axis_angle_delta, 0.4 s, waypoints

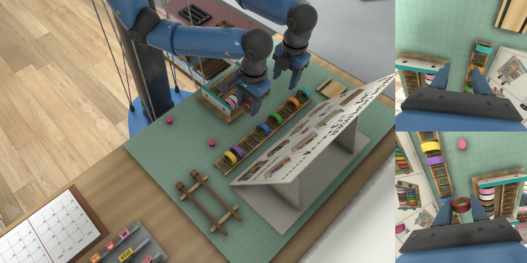R 518 -46 120, 0 -1 -100, -100 0 0, 42. L 518 127 100, -1 -1 -100, 100 0 -1, 52. Base. Camera 856 -507 832, -44 34 -83, 67 74 -5

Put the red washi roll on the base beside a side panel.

right position: -9.1 7.0 0.0; rotation: 0.41 0.91 0.02 0.3; gripper: 3.9
left position: 5.3 4.8 -2.4; rotation: 0.54 -0.84 0.01 0.4
base: 0.0 0.0 0.0
